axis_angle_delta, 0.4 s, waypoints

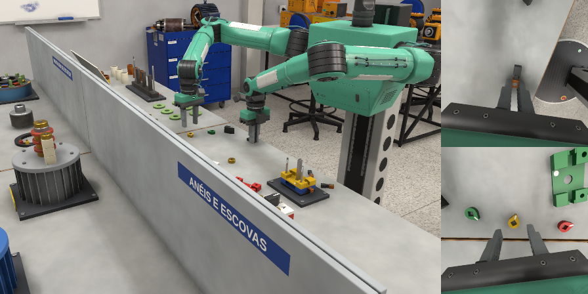R 524 -411 58, 1 0 -100, 100 2 1, 44. L 384 -197 16, 0 0 -100, -99 10 0, 11. Base. Camera 1447 793 622, -61 -68 -40, -74 67 1

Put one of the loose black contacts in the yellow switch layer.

right position: 0.0 0.0 0.0
left position: 1.2 2.7 3.3; gripper: 0.0
base: 0.0 0.0 0.0
